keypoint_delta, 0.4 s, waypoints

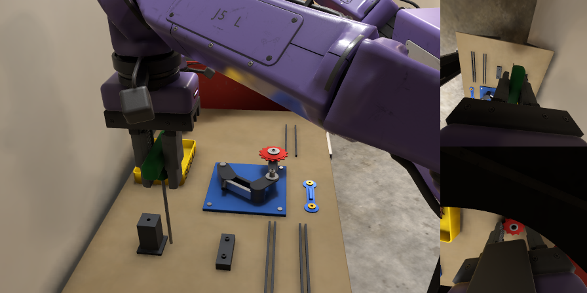R -124 489 948, 0 100 0, -38 0 93, 47. L -79 275 398, 0 100 0, -99 0 15, 21. Base. Camera 506, -2 51 86, 100 3 0

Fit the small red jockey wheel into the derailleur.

R579455385515499523485499480 L500499500522501496480501503 B500500500
